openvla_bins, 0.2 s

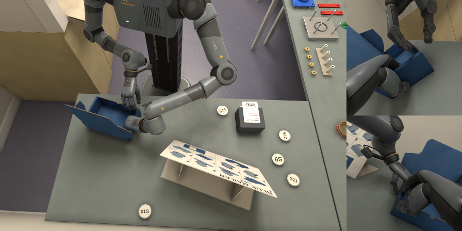R -180 -53 1038, 18 74 65, -32 67 -67, 30, tips 17 24 124, 26 70 125, 6 70 125, -15 70 121. L -195 55 1062, -17 35 92, 93 36 3, 4, tips 17 -38 122, 25 -58 124, 6 -59 123, -14 -60 120. Base. Camera 1020, -1 -41 -91

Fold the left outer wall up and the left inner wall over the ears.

126 133 135 128 127 126 80 128 128 128 128 128 128 128 128 128 128 128 128 128 128 128 128 128 128 0 127 133 130 129 124 130 128 128 128 128 129 128 128 128 128
